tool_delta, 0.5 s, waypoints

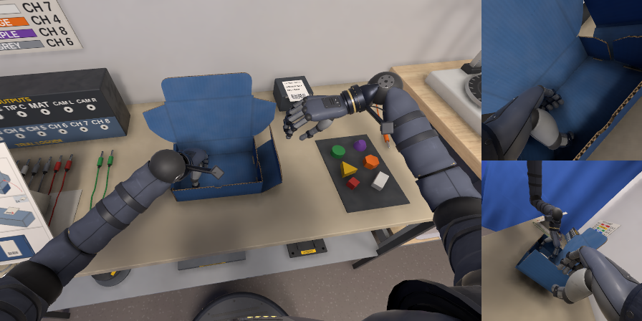R 150 467 426, -44 90 3, -89 -43 -14, 31, tips 15 24 125, 21 71 126, 4 69 126, -13 69 122, -28 72 109. L -121 599 383, 1 100 1, -16 1 -99, 60, tips 14 -11 124, 21 -85 126, 4 -86 125, -13 -87 122, -28 -89 109. Camera 616, 0 81 59, 100 0 0

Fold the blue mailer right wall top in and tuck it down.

R498484529497500500487t501512497i500490498m500496499r500499500l500498500 L499503512499500500503t501502501i500500501m500500501r500500500l500500500
